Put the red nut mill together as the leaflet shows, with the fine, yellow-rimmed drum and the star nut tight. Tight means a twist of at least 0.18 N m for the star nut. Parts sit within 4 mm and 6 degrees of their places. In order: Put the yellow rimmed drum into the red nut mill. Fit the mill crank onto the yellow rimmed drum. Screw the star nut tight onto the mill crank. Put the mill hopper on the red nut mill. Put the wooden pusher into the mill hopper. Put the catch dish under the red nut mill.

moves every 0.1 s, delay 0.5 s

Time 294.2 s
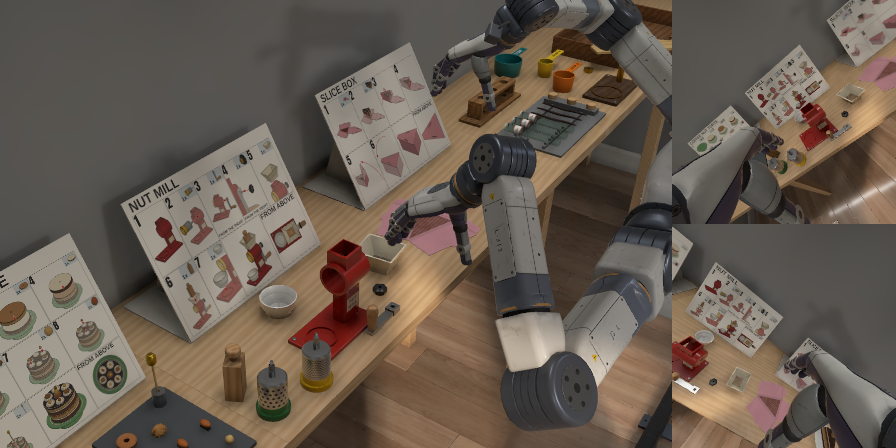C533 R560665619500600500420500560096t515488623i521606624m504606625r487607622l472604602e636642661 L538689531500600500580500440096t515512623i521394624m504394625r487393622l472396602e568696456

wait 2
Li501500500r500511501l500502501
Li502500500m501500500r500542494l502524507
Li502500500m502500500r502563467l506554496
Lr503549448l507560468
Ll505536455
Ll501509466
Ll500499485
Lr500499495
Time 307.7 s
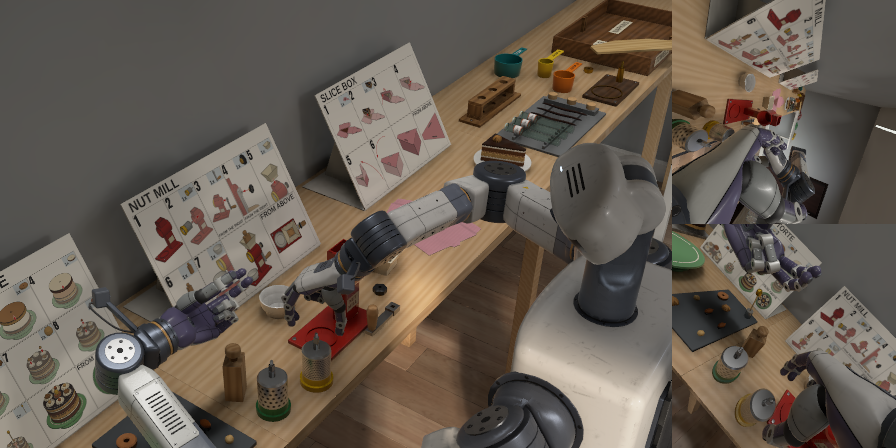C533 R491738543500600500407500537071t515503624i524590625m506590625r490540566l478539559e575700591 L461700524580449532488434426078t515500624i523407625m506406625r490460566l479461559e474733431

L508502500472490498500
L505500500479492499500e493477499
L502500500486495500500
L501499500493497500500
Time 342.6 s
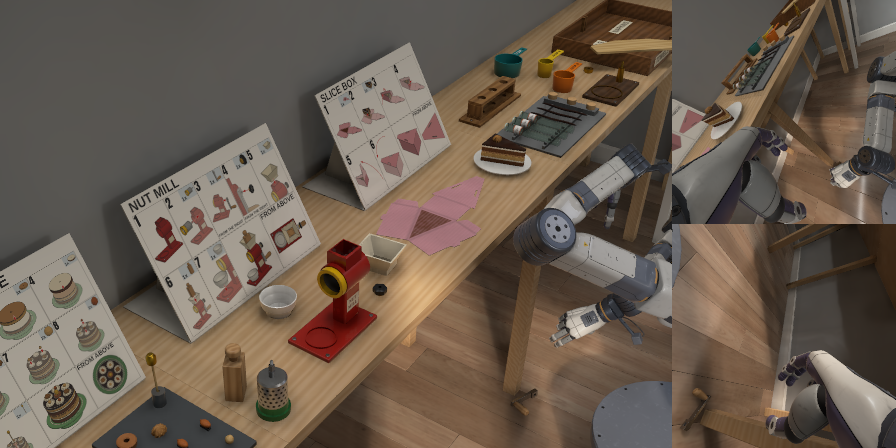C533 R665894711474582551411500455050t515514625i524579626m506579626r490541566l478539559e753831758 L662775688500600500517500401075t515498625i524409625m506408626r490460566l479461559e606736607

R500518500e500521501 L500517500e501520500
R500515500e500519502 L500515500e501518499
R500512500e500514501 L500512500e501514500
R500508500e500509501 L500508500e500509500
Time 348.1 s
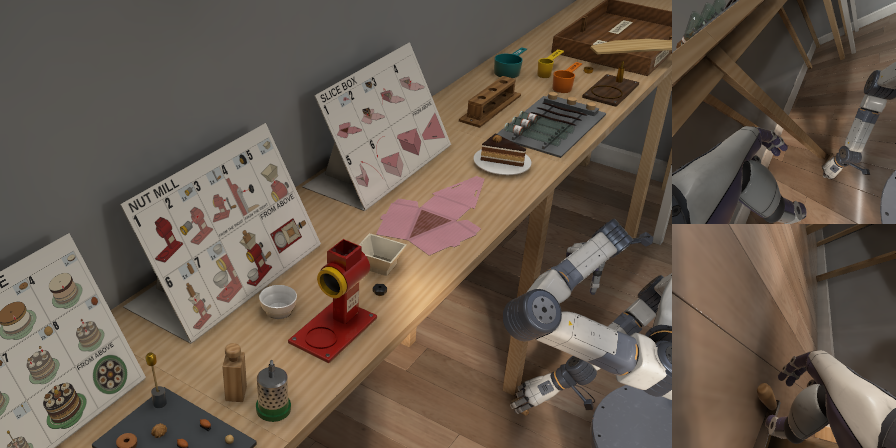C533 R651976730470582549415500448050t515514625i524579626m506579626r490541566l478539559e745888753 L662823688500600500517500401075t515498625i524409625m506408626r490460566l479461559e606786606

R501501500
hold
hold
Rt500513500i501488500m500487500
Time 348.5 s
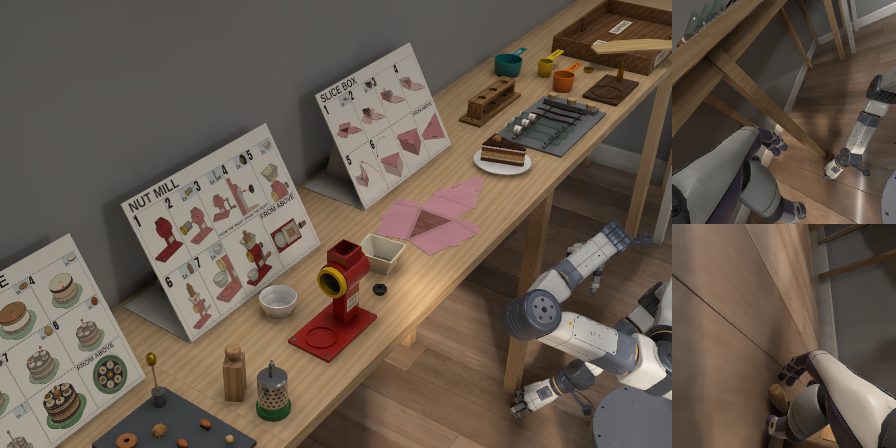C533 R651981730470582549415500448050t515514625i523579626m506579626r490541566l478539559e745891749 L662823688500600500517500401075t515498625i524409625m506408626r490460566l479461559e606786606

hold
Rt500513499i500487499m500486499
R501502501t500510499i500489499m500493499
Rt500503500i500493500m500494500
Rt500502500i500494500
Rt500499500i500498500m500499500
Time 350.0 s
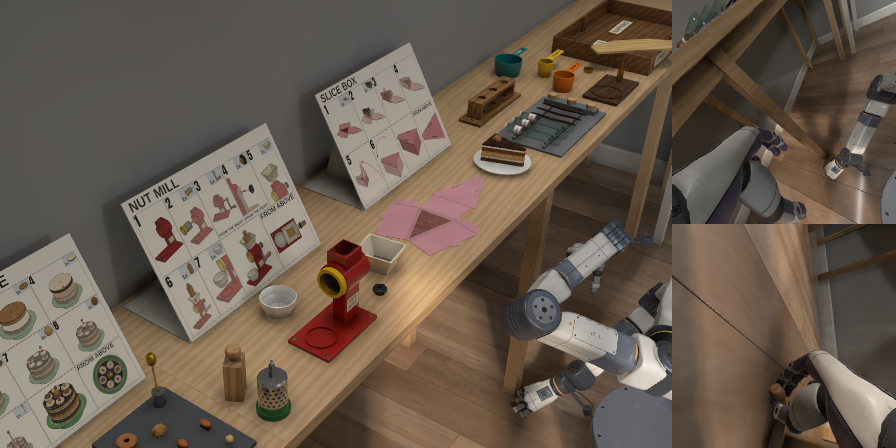C533 R651981730470582549415499448014t515533623i524564625m505561625r490540563l479539557e745891749 L662823688500600500517500401075t515498625i524409625m506408626r490460566l479461559e606787606

R509470499499498500500l500501498e506481521
R517464500498496499500r500501498e513474525
R525462504498496499500t502520493m500490495l500501499e522470526
R531464507498496500500e529470523
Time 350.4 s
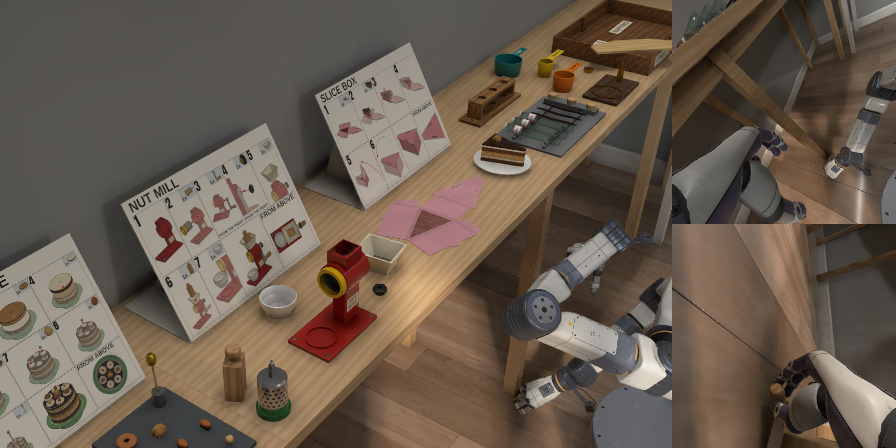C533 R652975730470582549415500448014t515533624i525564626m505560625r490540560l479540554e746889751 L662823688500600500517500401075t515498625i524409625m506408626r490460566l479461559e606787606

R535468511498498500500r499501499l500501499
R537470515498500499500
R537473518499503499500
R537476521500506500500
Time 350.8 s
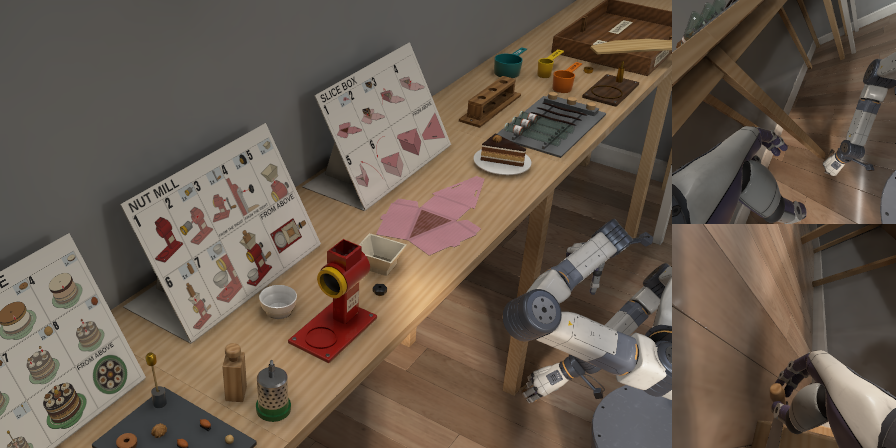C533 R657962729468583546417499444014t515533624i524564626m506560625r490541557l479541552e750881759 L662823688500600500517500401075t515498625i524409625m506408626r490460566l479461559e606787606

R535477523501509500500
R533477526502512500500
R530478525502514500500
R526480521503515500500
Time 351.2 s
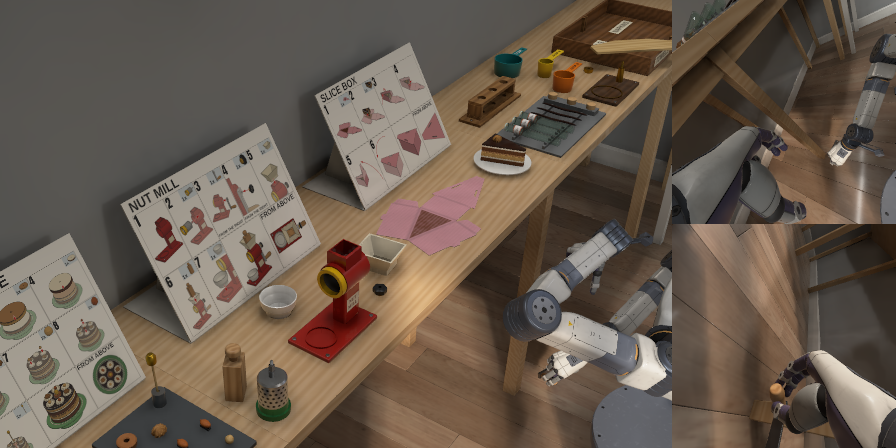C533 R671949734468584543418498443014t516532624i524564626m506560625r490542556l478542551e763869767 L662823688500600500517500401075t515498625i524409625m506408626r490460566l479461559e606787606

R519483515503513500500
R512488507502510500500
R506493502501506500500
R503497499
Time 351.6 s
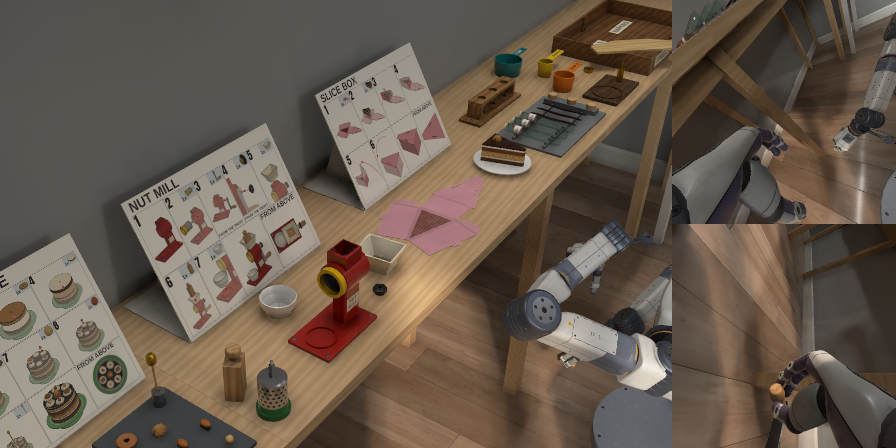C533 R686940743474584548411499455014t516532624i524564626m506560625r490542556l478542551e778857769 L662823688500600500517500401075t515498625i524409625m506408626r490460566l479461559e606787606

hold
hold
hold
hold
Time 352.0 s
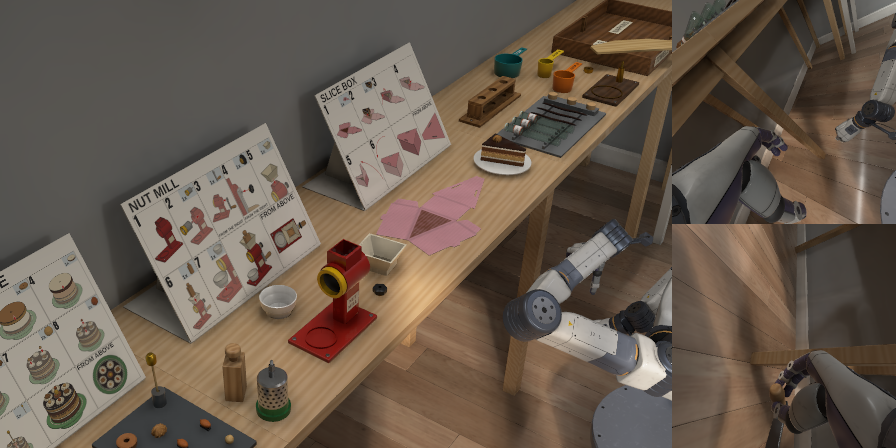C533 R693933748482582554405499470014t516532624i524564626m506560625r490542556l478542551e784850769 L662823688500600500517500401075t515498625i524409625m506408626r490460566l479461559e606787606

hold
R500498500 L500498500
R500495500e497494502 L500495500e500494500
R500491501e497490502 L500492500e500490500
R500488501e498488501 L500488500e500487500
R500486500e499486500 L500485500e500485500
R500482499e499483500 L500481500e500482500
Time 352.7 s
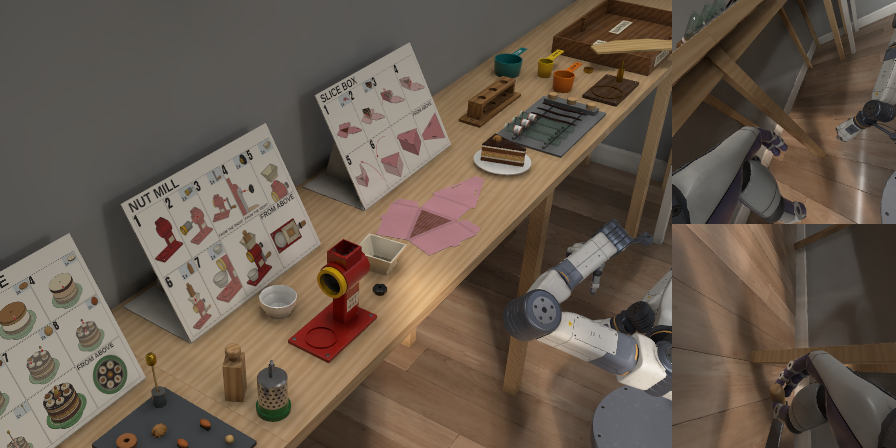C533 R694933748483582555404500471014t516532624i524564626m506560625r490542556l478542551e784850769 L662823688500600500517500401075t515498625i524409625m506408626r490460566l479461559e606787606

R500478499e500480500 L500479500e500480500
R500475500e501478500 L500476500e500478500
R500475501e501477500 L500476500e500478500
R500477500e500478500 L500477500e500478500
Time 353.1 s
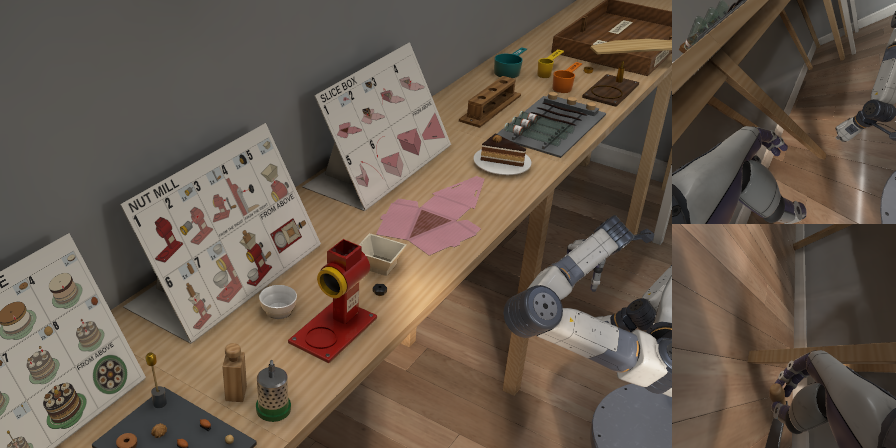C533 R694930748483582555404500471014t516532624i524564626m506560625r490542556l478542551e784847769 L662820688500600500517500401075t515498625i524409625m506408626r490460566l479461559e606783606

R500478500e499479500 L500478500e500478500
R500479500e499479500 L500478500e500478500
R500479500e500479500 L500479500e500479500
R500479500e500480500 L500479500e500479500
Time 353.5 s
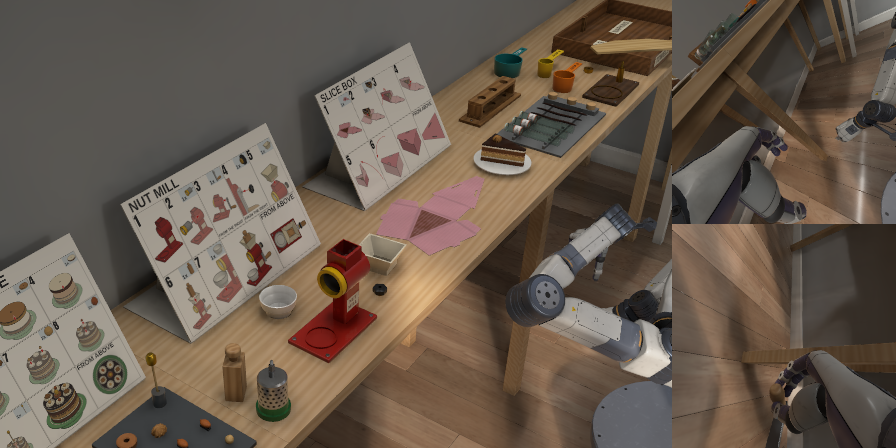C533 R693921748483582555404500471014t516532624i524564626m506560625r490542556l478542551e784838769 L662811688500600500517500401075t515498625i524409625m506408626r490460566l479461559e606775606

R500479500e500480500 L500480500e500480500
R501480500e500480500 L501480499e500480500
R501481500e499481500 L500481499e500480500
R500480500e499481500 L500481500e500480500
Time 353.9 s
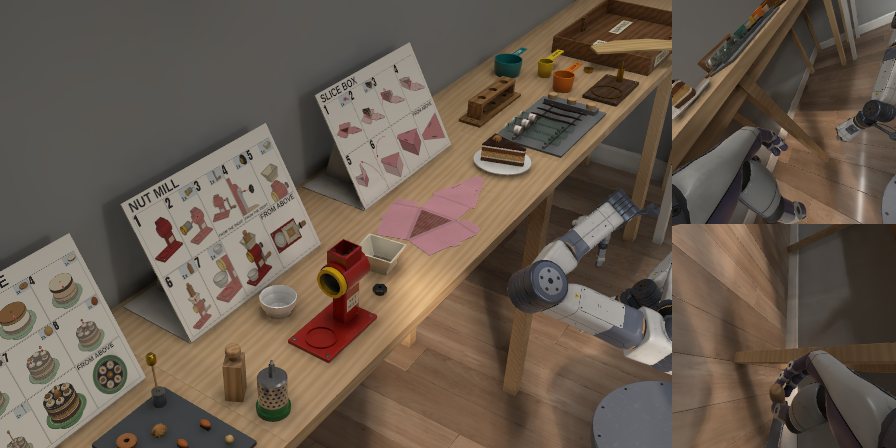C533 R693912748483582555404500471014t516532624i524564626m506560625r490542556l478542551e784829769 L662802688500600500517500401075t515498625i524409625m506408626r490460566l479461559e606766606

R500480500e499481500 L500480500e500480500
R500479500e500481500 L500480500e500480501
R500480500e500481500 L500480500e500480501
R500481500e499482500 L500481500e499480501
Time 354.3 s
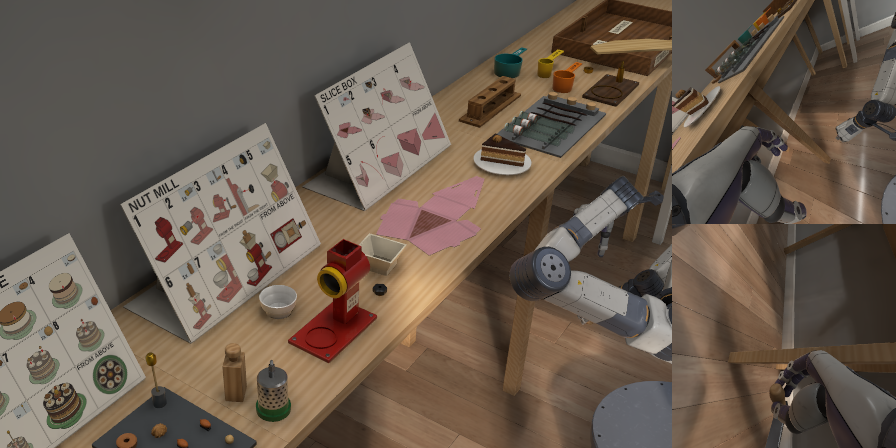C533 R694903748483582555404500471014t516532624i524564626m506560625r490542556l478542551e784821769 L662793688500600500517500401075t515498625i524409625m506408626r490460566l479461559e606758606

R500479500e499480500 L500479500e500479500
R500480500e499480500 L500480500e500479500
R500480500e499480500 L500480500e500479500
R500480500e499480500 L500480500e500479500
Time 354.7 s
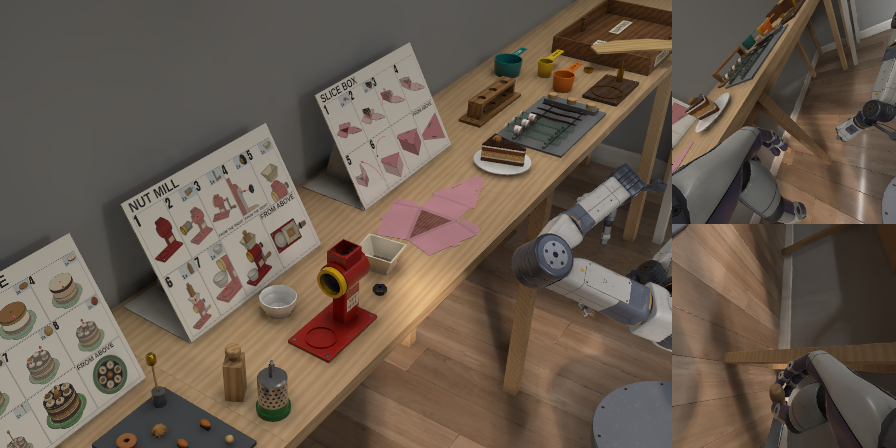C533 R694895748483582555404500471014t516532624i524564626m506560625r490542556l478542551e784813769 L662785688500600500517500401075t515498625i524409625m506408626r490460566l479461559e606750606

R500479500e500480500 L500479500e500479500
R500479500e500480500 L500479500e500480500
R500478500e500480500 L500479500e500480500
R500480500e500481500 L500481500e500481500
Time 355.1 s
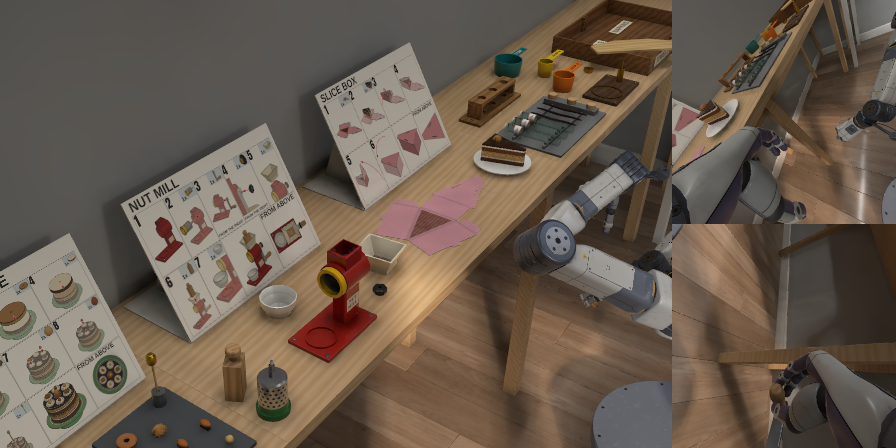C533 R694887748483582555404500471014t516532624i524564626m506560625r490542556l478542551e784804769 L662777688500600500517500401075t515498625i524409625m506408626r490460566l479461559e606741606

R500480500e500481500 L500481500e500481500
R500482500e499482500 L500482500e499481500
R500479500e500480500 L500479500e500479500
R500481500e499481500 L500480500e500480500
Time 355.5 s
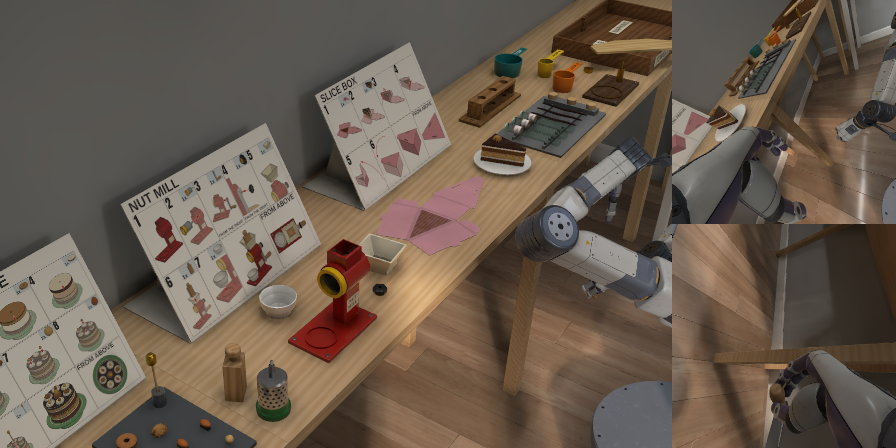C533 R694879748483582555404500471014t516532624i524564626m506560625r490542556l478542551e784796769 L662769688500600500517500401075t515498625i524409625m506408626r490460566l479461559e606733606

R500481500e500481500 L500481500e500481500
R500481500e500482500 L500482500e499481500
R500480500e500481499 L500481500e499480500
R501478500e500479500 L500478500e500478500
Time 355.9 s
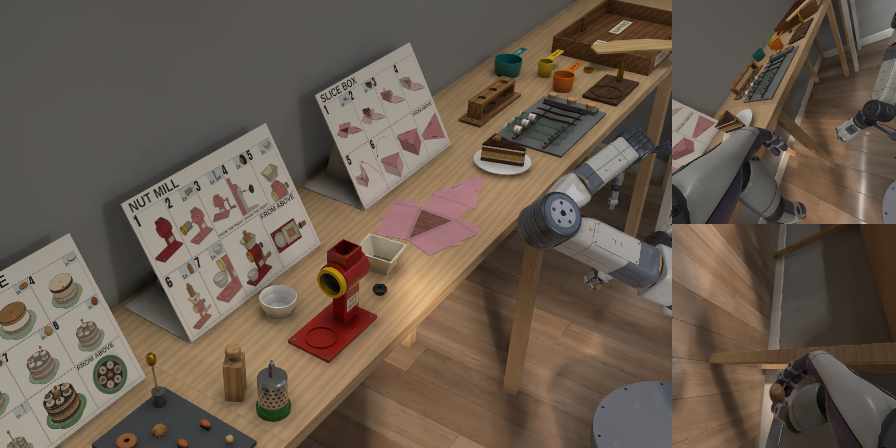C533 R694871748483582555404500471014t516532624i524564626m506560625r490542556l478542551e784788769 L662761688500600500517500401075t515498625i524409625m506408626r490460566l479461559e606725606

R500479500e499479500 L500479500e500479500
R500479500e499480500 L500479500e500479500
R500480500e499481500 L500480500e500480500
R500480500e500481500 L500480500e500480500
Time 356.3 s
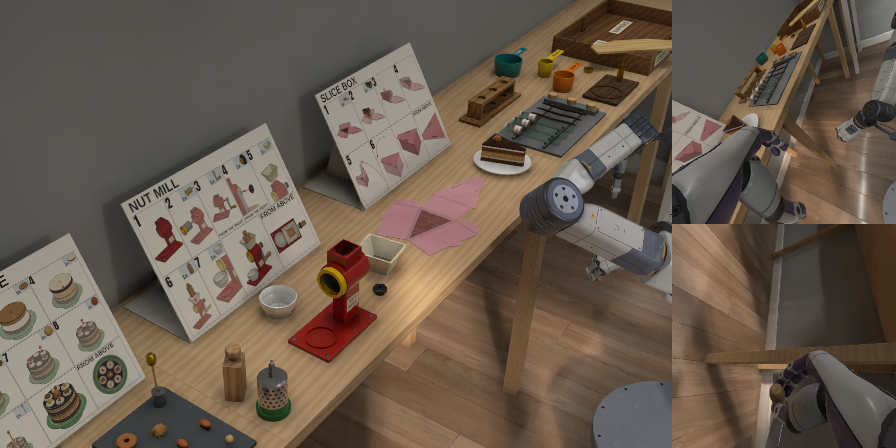C533 R693863748483582555404500471014t516532624i524564626m506560625r490542556l478542551e784780769 L662753688500600500517500401075t515498625i524409625m506408626r490460566l479461559e606717606

R500481500e499481500 L500481500e499481500
R500479500e499480500 L500480500e499480500
R500480500e500480500 L500480500e500480500
R500480500e500481500 L500480499e500480500
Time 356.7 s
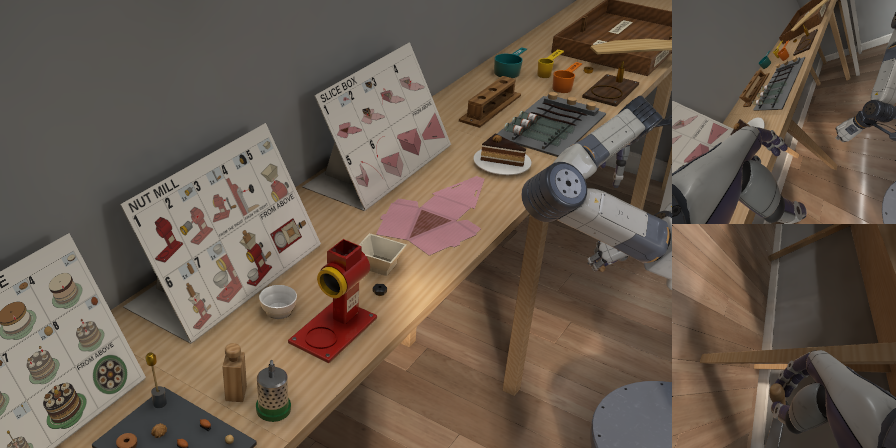C533 R693854748483582555404500471014t516532624i524564626m506560625r490542556l478542551e784772769 L662744688500600500517500401075t515498625i524409625m506408626r490460566l479461559e606709606

R500481500e500481500 L500480500e500480500
R500480500e499481500 L500481500e500480500
R500482500e499482500 L500483500e499481500
R500485500e498483499 L500485500e499482500
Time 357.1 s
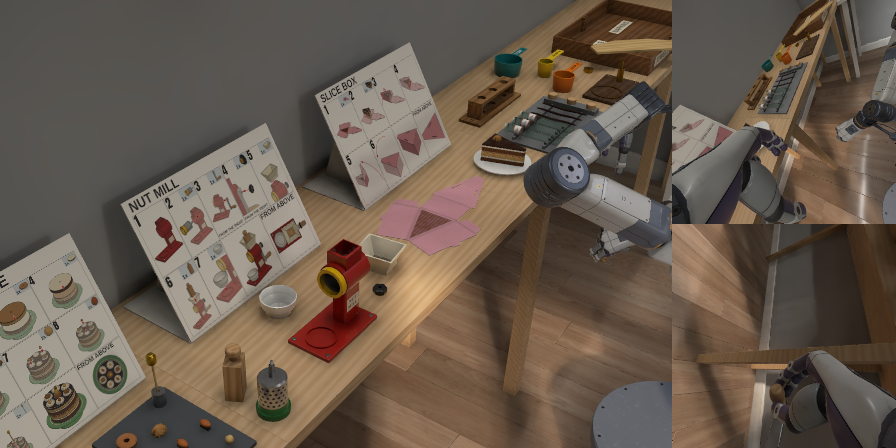C533 R693846748483582555404500471014t516532624i524564626m506560625r490542556l478542551e784763769 L662736688500600500517500401075t515498625i524409625m506408626r490460566l479461559e606701606

R500489500e499488499 L500489500e499486501
R500493499e499493499 L500493500e499491500
R500496499
R500498500
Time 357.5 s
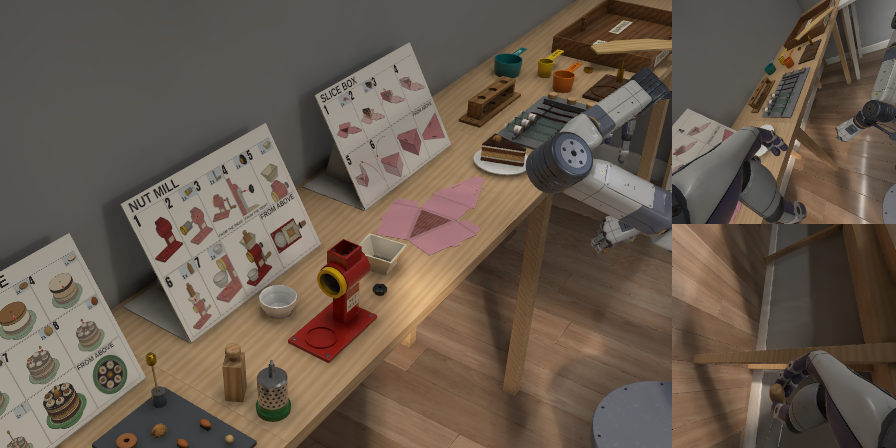C533 R693838748483582555404500471014t516532624i524564626m506560625r490542556l478542551e784756769 L662728688500600500517500401075t515498625i524409625m506408626r490460566l479461559e606693606

hold
hold
hold
R500498500t503520493r500501500 L500498500
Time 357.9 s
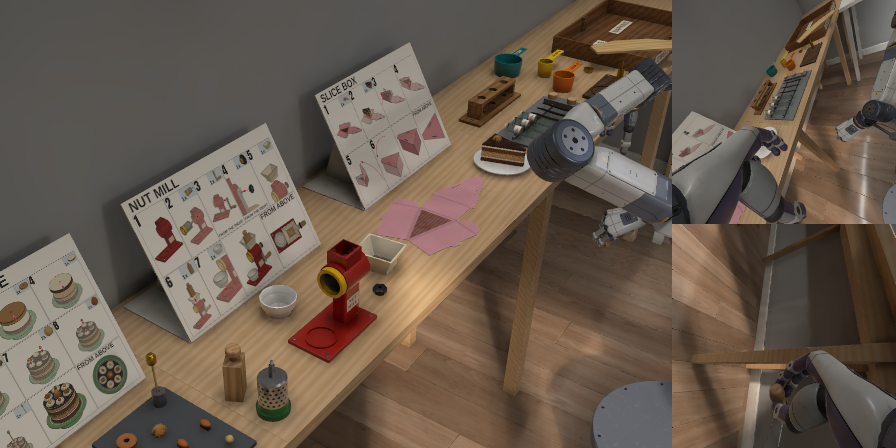C533 R693833748483582555404500471014t516532624i524564626m506560625r490542556l478542551e784750769 L662723688500600500517500401075t515498625i524409625m506408626r490460566l479461559e606687606

R500494500e499495500 L500494500e500495500
R500488500e499488500 L500488500e500488500
R500481500e500482500 L500481500e500481500
R500475500e501477500 L500475499e501477500
R501472500e501475500 L500472500e501476500
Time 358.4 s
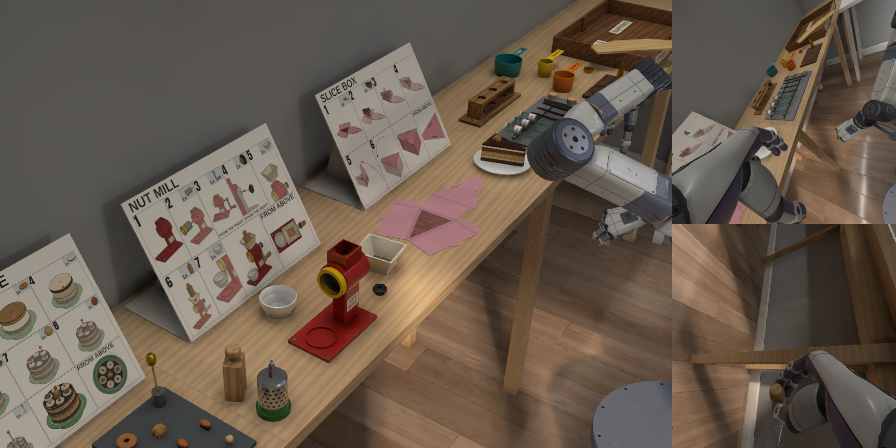C533 R693833748483582555404500471014t516532624i524564626m506560625r490542556l478542551e784750769 L662723688500600500517500401075t515498625i524409625m506408626r490460566l479461559e606686606

R501475500e500477500 L500475500e500478500
R500478500e500479500 L500478500e500478500
R500479500e499480500 L500480500e500478500
R500479500e499479500 L500479500e500478500
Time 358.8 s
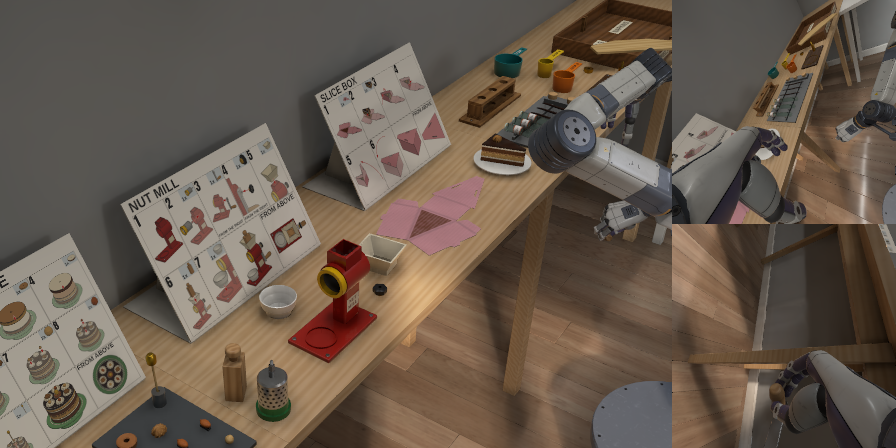C533 R693827748483582555404500471014t516532624i524564626m506560625r490543556l478542551e784746769 L662717688500600500517500401075t515498625i524409625m506408626r490460566l479461559e606682606

R500479500e499479500 L500479500e500479500
R500479500e500480500 L500479500e500479500
R500479500e500480500 L500480500e500480500
R500481500e499481500 L500481500e500481500
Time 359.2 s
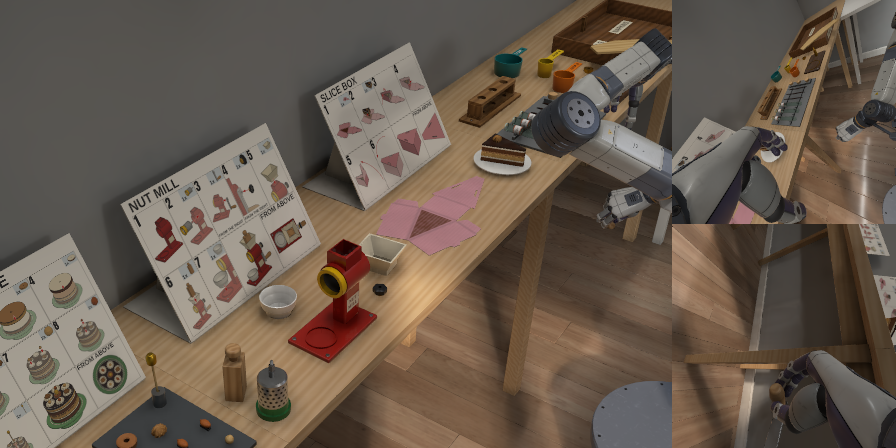C533 R693817748483582555404500471014t516532624i524564626m506560625r490543556l478542551e784736769 L662707688500600500517500401075t515498625i524409625m506408626r490460566l479461559e606673606

R500481500e499482500 L500482500e499481500
R500484500e499483499 L500484500e499481501
R500490500e498488499 L500490499e499486501
hold
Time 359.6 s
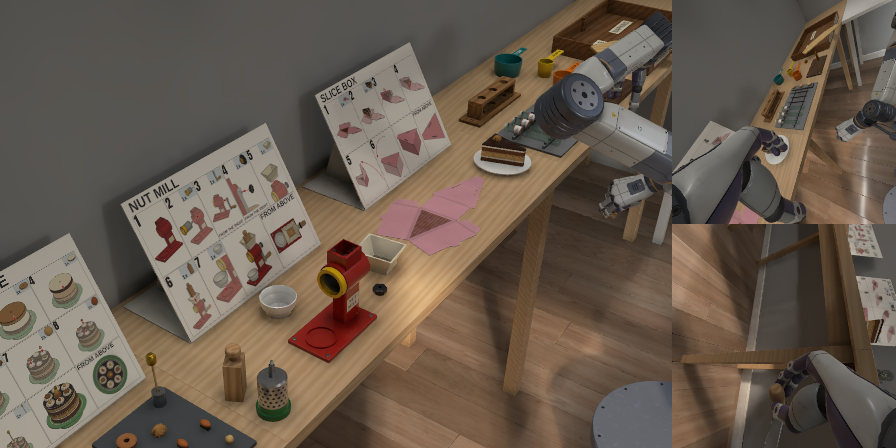C533 R693809748483582555404500471014t516532624i524564626m506560625r490543556l478542551e784727769 L662699688500600500517500401075t515498625i524409625m506408626r490460566l479461559e606664606

L500500500
hold
Rt501520493i497486496
hold
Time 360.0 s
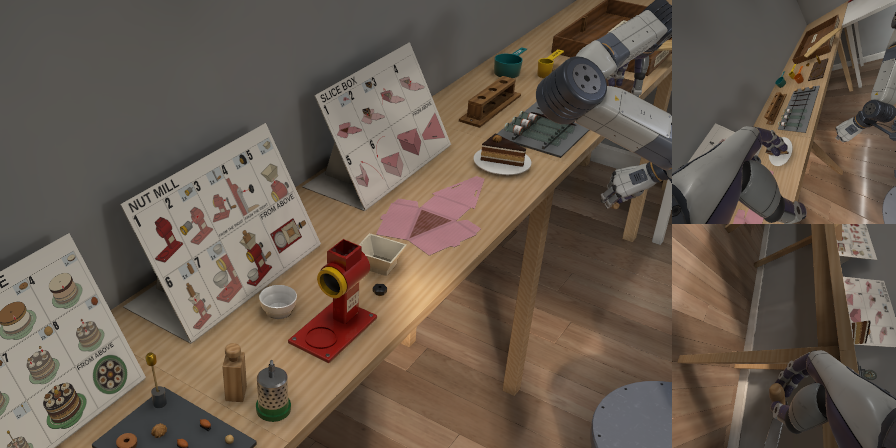C533 R693802748483582555404500471014t516532624i524564626m506560625r490543556l478542551e784719769 L662692688500600500517500401075t515498625i524409625m506408626r490460566l479461559e606656606

hold
B500503500
Rt501520493i498487495m500492496 B500508500
Rt501519493 B500514500
B500520500
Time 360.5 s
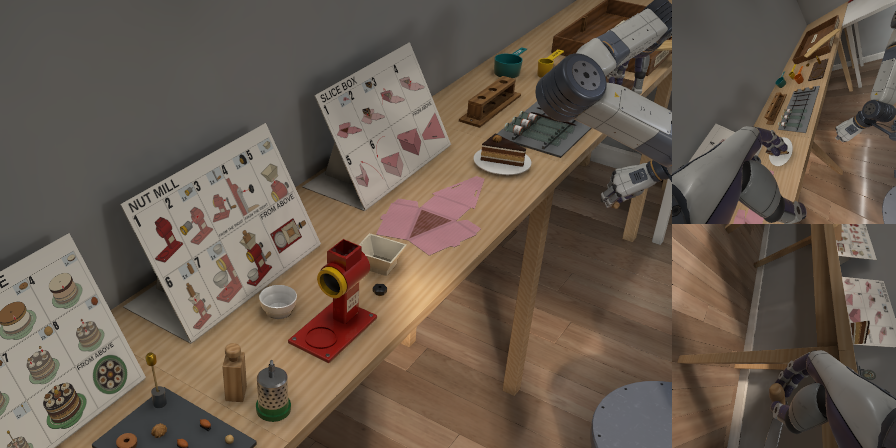C533 R693802748483582555404500471014t516532624i524564626m506560625r490543556l478542551e784718769 L662692688500600500517500401075t515498625i524409625m506408626r490460566l479461559e606655606

B501526500
Rt501522492m499491496 L499500499 B501532499
Rt501523492i498487496 B501536499
Rt501523491m499490495 B501541500
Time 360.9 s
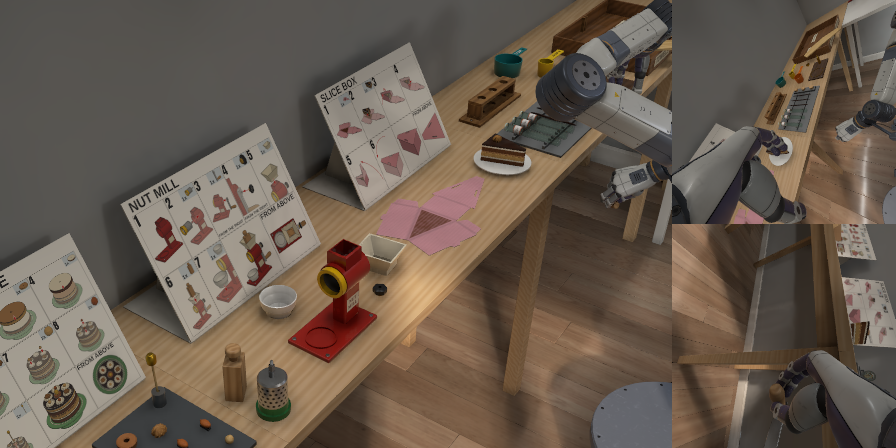C533 R693802747483582554404500471014t516532624i523564626m506560625r490543556l478542551e783718768 L662691688500600500517500401075t515498625i524409625m506408626r490460566l479461559e605655605

B501546500
B501550499
B501554499
B501558500
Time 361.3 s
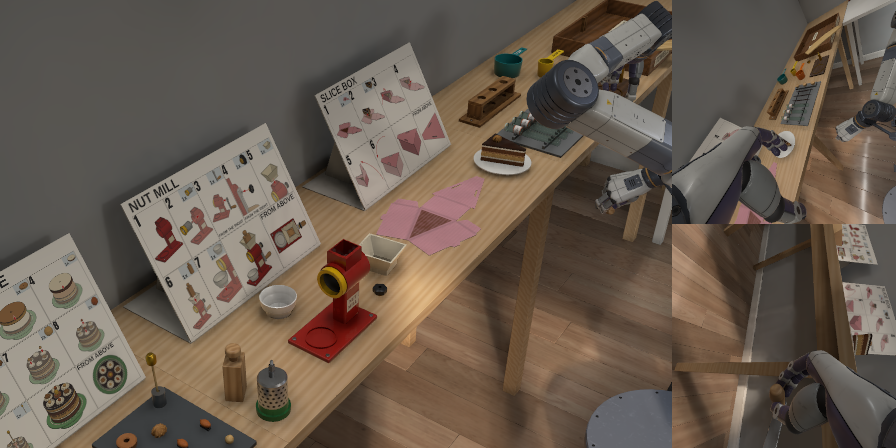C533 R686802738483582554404500471014t516532624i523563625m507560625r490543556l478542551e776718759 L655691679500600500517500401075t515498625i524409625m506408626r490460566l479461559e599655597

B501560500
B502564499
B502566499
Rt502521492 B501569499
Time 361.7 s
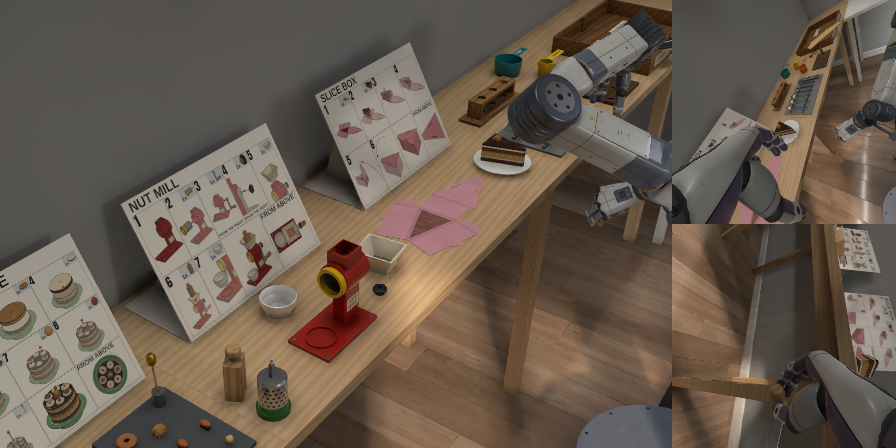C533 R675801723483582555404500471014t515532624i523564626m506560625r490543556l478542551e765718743 L643692663500600500517500401075t515498625i524409625m506408626r490460566l479461559e587655581

B501571499
B502573499
B502573499
B501574499
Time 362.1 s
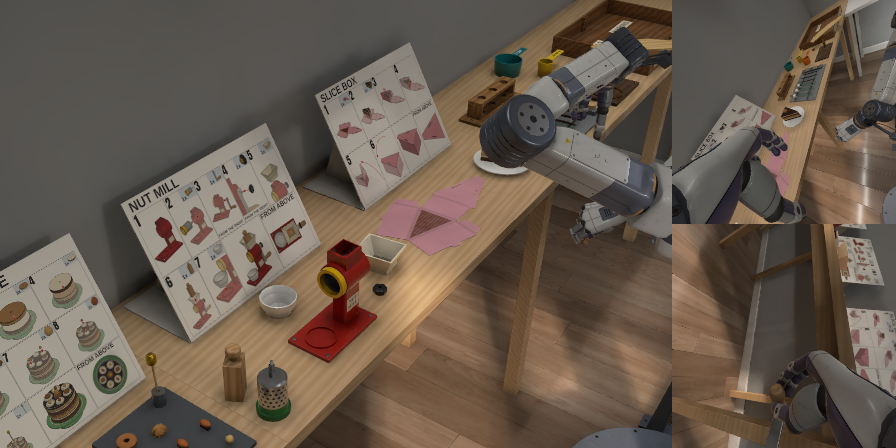C533 R659801701483582555404500471014t515532624i523564626m506560625r490543556l478542551e749718722 L628691642500600500517500401075t515498625i524409625m506408626r490460566l479461559e571655560

B501574499
B501573500
B501571500
B501570499
